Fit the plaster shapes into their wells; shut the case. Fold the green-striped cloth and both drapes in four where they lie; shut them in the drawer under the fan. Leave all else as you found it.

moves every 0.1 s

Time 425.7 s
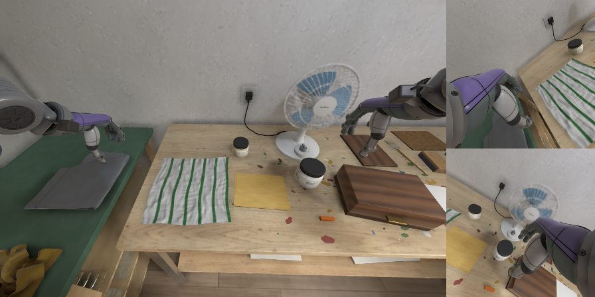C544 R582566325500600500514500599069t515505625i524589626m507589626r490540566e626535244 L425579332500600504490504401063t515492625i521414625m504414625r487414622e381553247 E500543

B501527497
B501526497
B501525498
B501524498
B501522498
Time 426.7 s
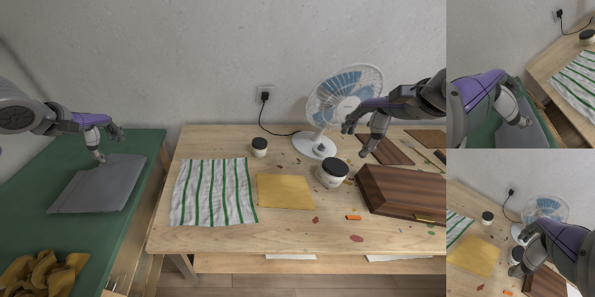C544 R582566325500600500514500599069t515505625i524589626m507589626r490540566e626535244 L425579333500600504490504401063t515492625i521414625m504414625r487414622e381553248 E500543

B500513499
B501511499
B501509499
B500508499
B500506499
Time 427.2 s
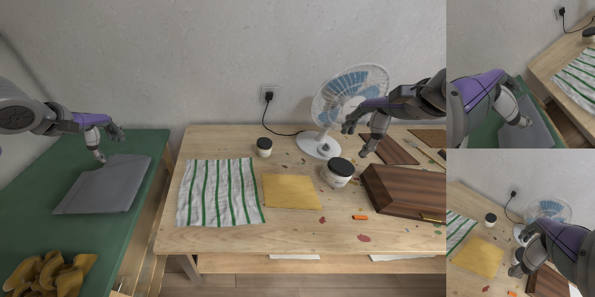C544 R582566325500600500514500599069t515505625i524589626m507589626r490540566e626535244 L425579332500600504490504401063t515492625i521414625m504414625r487414622e381553247 E500543

B500504500
B500503500
hold
hold
hold
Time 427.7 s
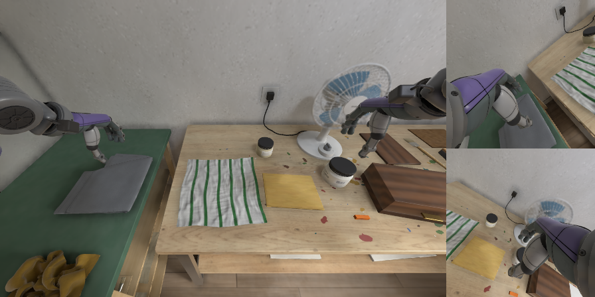C544 R582566325500600500514500599069t515505625i524589626m507589626r490540566e626535244 L425579333500600504490504401063t515492625i521414625m504414625r487414622e381553248 E500543

hold
R499500500
R495502500500499502500
R488504500499498506500
R480507500498497510500
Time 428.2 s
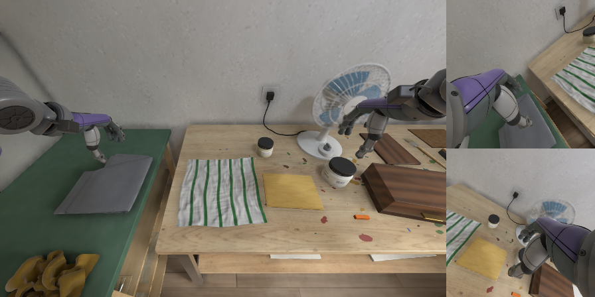C544 R580566325496600499512501599069t515505625i524589626m507589626r490540566e626535244 L425579333500600504490504401063t515492625i521414625m504414625r487414622e381553248 E500543

R471509500497497514500
R462510498496496519500
R453510496494496525500
R448507494493497529500
R443503492490498533500
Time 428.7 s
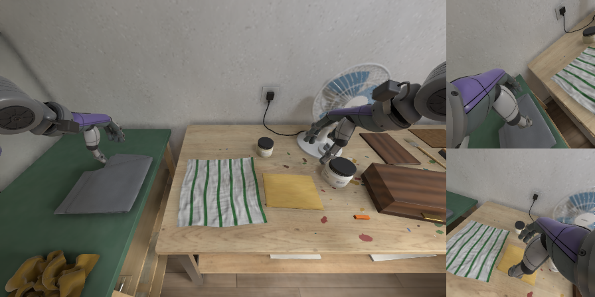C544 R557571324460591490503513599069t515505625i524589626m507589626r490540566e625539248 L425579333500600504490504401063t515492625i521414625m504414625r487414622e381553248 E500543

R440497491488500537500
R440490491485503542500
R443482492481506545500
R450474497477509548500
R461470505474512550500
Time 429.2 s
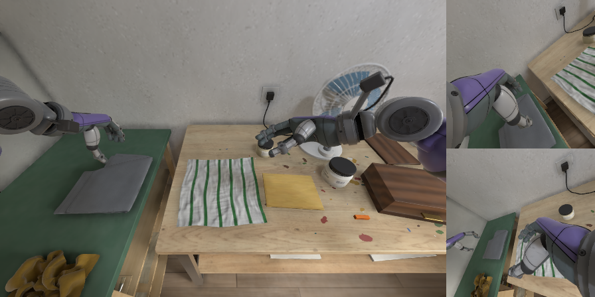C544 R525562319408532476490540591069t515505625i524589626m507589626r490540566e622548253 L425579333500600504490504401063t515492625i521414625m504414625r487414622e381553248 E500543

R473469514469515551500
R487472525464519553500
R503481536460523552500
R518494545454525553500
R530508549450526554500
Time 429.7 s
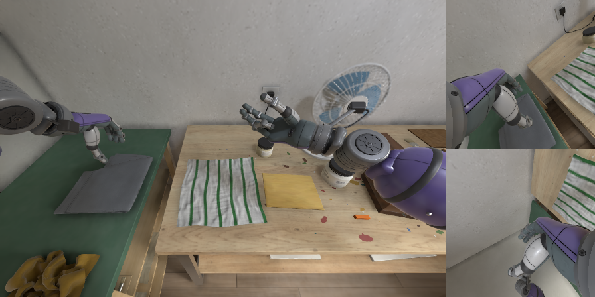C544 R521546336423440523463571560069t515505625i524589626m507589626r490540566e616563254 L425579333500600504490504401063t515492625i521414625m504414625r487414622e381553248 E500543

R537525550448527554500
R540538546446527555500
R537547538446526557500
R529548527451525556500e484517509
R520544517457524554500e485512513
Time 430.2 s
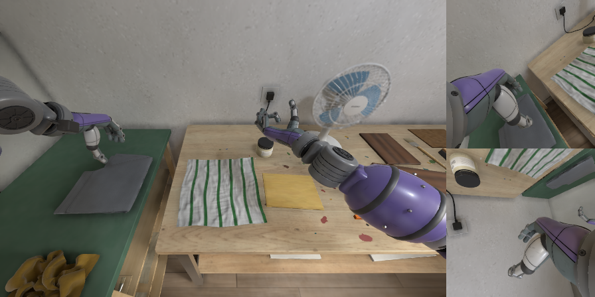C544 R543566360512467594415546527069t515505625i524589626m507589626r490540566e609575256 L425579333500600504490504401063t515492625i521414625m504414625r487414622e381553248 E500543

R512538509462523551500e486507515
R504533503466522547500e487505516
R498526498470522544500e487503517
R493522494472522541500e488501517
R490518492474522538500e488500517
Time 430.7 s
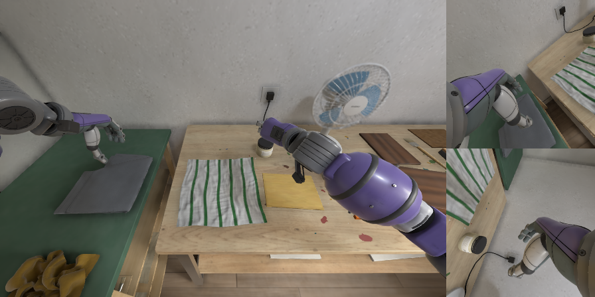C544 R546586360542551575416490553069t515505625i524589626m507589626r490540566e602577264 L425579333500600504490504401063t515492625i521414625m504414625r487414622e381553248 E500543

R488514490477522533500e489499516
R487512488478522530500e489498516
R486508486480521527500e489497515
R486506486481520524500e490497513
R487504487483519520500e490497512
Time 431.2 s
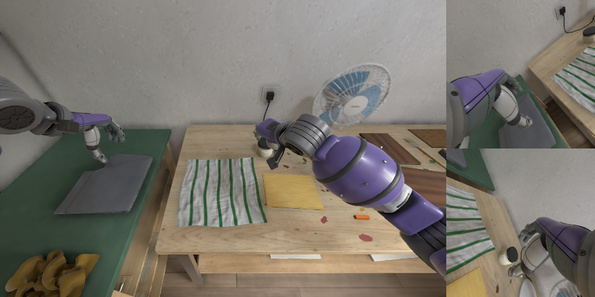C544 R539594352524591534452481586069t515505625i524589626m507589626r490540566e596577272 L425579333500600504490504401063t515492625i521414625m504414625r487414622e381553248 E500543

R488502487485518517500e491497512
R489501488487516514500e492497511
R490500489488513511500e493497509
R492498491490511509500e494497508
R494499493492510507500e495497506
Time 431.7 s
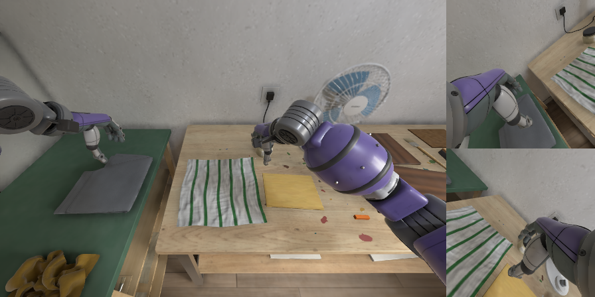C543 R532594345505600507481494598069t515505625i524589626m507589626r490540566e592575277 L425579333500600504490504401063t515492625i521414625m504414625r487414622e381553248 E500543

R496500495494508505500e496499504
R496499496496505503500e497498503
R498500497
hold
R500499500500500500500
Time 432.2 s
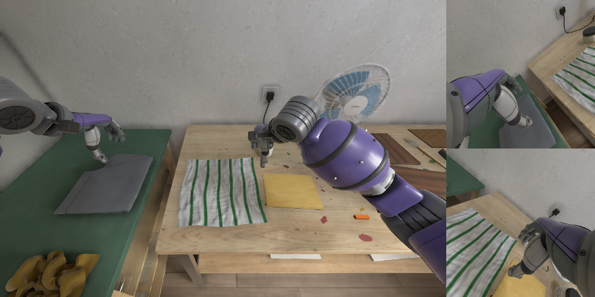C544 R531594343500600500490500599069t515505625i524589626m507589626r490540566e591574278 L425579333500600504490504401063t515492625i521414625m504414625r487414622e381553248 E500543

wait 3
Rt500497500i500503500m499502500r500499502
Rt500492500i499509500m499506500r500499516
Rt500487499i498513499m498512500r498514542
Rt500486498i497511499m498514500r497544553
Rm498511499r496559539
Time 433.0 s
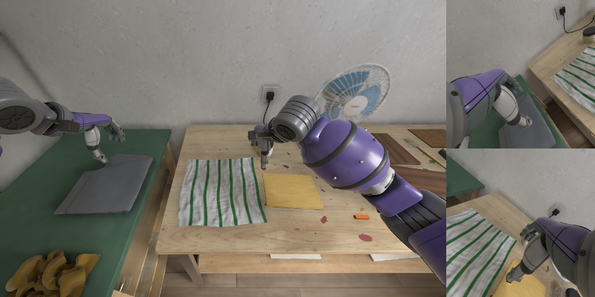C544 R531594343500600500490500599093t515493624i522602625m505600626r488552607e591574278 L425579333500600504490504401063t515492625i521414625m504414625r487414622e381553248 E500543

Ri499504499r499553515
Rm500503500
Rr501513498
hold
hold
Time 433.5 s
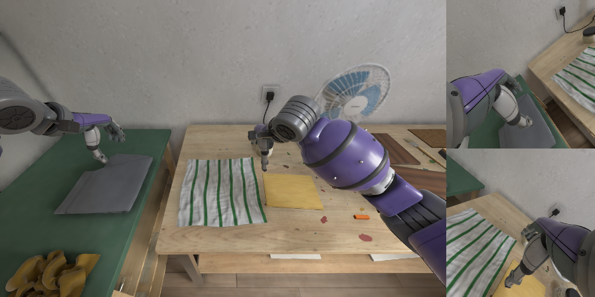C544 R531594343500600500490500599096t515488623i521605624m504607625r487606622e591574278 L425579333500600504490504401063t515492625i521414625m504414625r487414622e381553248 E500543

hold
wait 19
R500504504500501500500t500506502i500494502m500495500r500496500 L505504504i500501500r500501500
R500507508t500509502i500491502r500495500 L510509509500499500500t500494500i500504500m500502500r500502500
R500511512i500492501 L516515514499498500500t500499500i500502500
R500513515500501500500t500506500m500496500r500496500 L519518517499498500500t500496500i500503500m500502500r500502500
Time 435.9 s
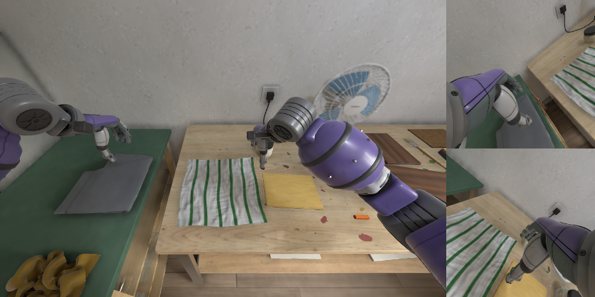C543 R531597346500600500490500600089t515496625i521597626m504602625r488602622e590575279 L429582336500600503492503400058t515489625i521417625m504416625r487415622e384558253 E500543

R500514516t500504500i500497500m500496500r500496500 L521520518500498500500t500488499i500508500m500505500
R499514516500501501500i500496500m500493500r500493500 L521520518500498500500t500498500i500502500m500501500r500502500
R500514516t500504500i500496500m500495500r500496500 L521520518500498500500t500492499i500505500m500504500
R499515516501501500500t500504500i500497500m500494500r500496500 L521520518500498500500t500505500i500497500m500501500r500502500
R499514516501501500500i500496500m500495500r500496500 L521519518500498500500m500501500
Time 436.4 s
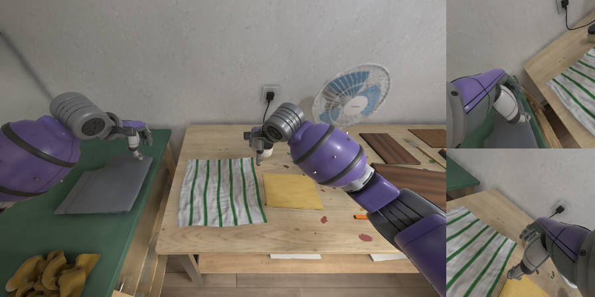C544 R530605355500600500492500600077t515502625i521592626m504595625r488595622e586577280 L440593346500600502495502400046t515482624i521422626m504420625r488417622e394568263 E500543

R499514516500501500500t500504500m500493500r500493500 L521519518499498500500t500504500i500498500r500502500
R500513516500501500500i500497500r500495500 L521520518499498500500
R500513516t500504500i500497500m500495500r500495500 L521519518500498500500r500502500
R500514516501502500500t500503500i500497500m500495500r500495500 L521520518500498500500t500495500i500503500m500502500
R500514516t500506500i500494500m500495500 L521519518500498500500t500498500r500502500
